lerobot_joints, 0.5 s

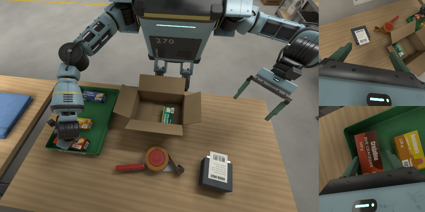R joints 104 34 -105 50 69 -81 -61, 615 -475 799, -6 -50 -86, -99 11 0, 76. L joints 84 78 -43 124 -89 63 5, 489 299 1073, 53 -44 -72, -63 -77 1, 110. Torso joints 423. Base. Camera 809 21 1520, -53 -8 -84, -13 99 -1
{"right_j1.pos": 103.7, "right_j2.pos": 34.4, "right_j3.pos": -105.2, "right_j4.pos": 49.6, "right_j5.pos": 68.7, "right_j6.pos": -80.9, "right_j7.pos": -61.0, "right_grip.pos": 69, "left_j1.pos": 83.9, "left_j2.pos": 78.1, "left_j3.pos": -43.1, "left_j4.pos": 124.0, "left_j5.pos": -89.1, "left_j6.pos": 63.2, "left_j7.pos": 5.1, "left_grip.pos": 100, "t1.pos": 423.4, "forward.pos": 0.0, "left.pos": 0.0, "turn_left.pos": 0.0}

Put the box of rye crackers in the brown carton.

{"right_j1.pos": 102.9, "right_j2.pos": 34.2, "right_j3.pos": -105.1, "right_j4.pos": 48.5, "right_j5.pos": 68.5, "right_j6.pos": -79.9, "right_j7.pos": -61.5, "right_grip.pos": 65, "left_j1.pos": 83.9, "left_j2.pos": 78.1, "left_j3.pos": -43.1, "left_j4.pos": 124.0, "left_j5.pos": -89.1, "left_j6.pos": 63.2, "left_j7.pos": 5.1, "left_grip.pos": 100, "t1.pos": 423.4, "forward.pos": -0.1, "left.pos": 0.2, "turn_left.pos": 0.0}
